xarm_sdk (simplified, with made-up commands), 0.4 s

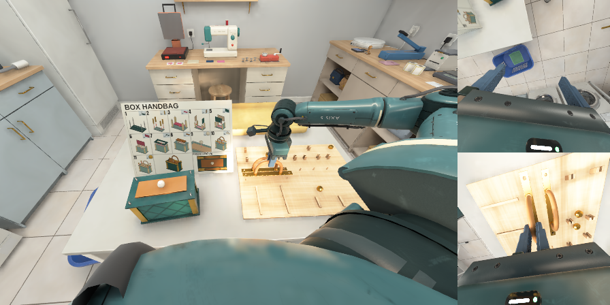R 371 -369 120, 0 0 -100, 90 -45 0, 11. L 475 377 426, 0 0 -100, -61 79 0, 110. Base. Head -29 46. Camera 100 -39 581, 61 -34 -72, -49 -87 0
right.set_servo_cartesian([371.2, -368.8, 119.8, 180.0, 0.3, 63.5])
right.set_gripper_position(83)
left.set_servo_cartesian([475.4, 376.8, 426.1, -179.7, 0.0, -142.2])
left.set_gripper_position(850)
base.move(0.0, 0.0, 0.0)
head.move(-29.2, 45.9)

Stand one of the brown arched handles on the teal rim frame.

right.set_servo_cartesian([398.6, -306.3, 202.4, 179.9, 0.2, 64.6])
right.set_gripper_position(0)
left.set_servo_cartesian([475.7, 377.0, 425.8, -179.7, 0.0, -142.2])
head.move(-29.1, 45.9)
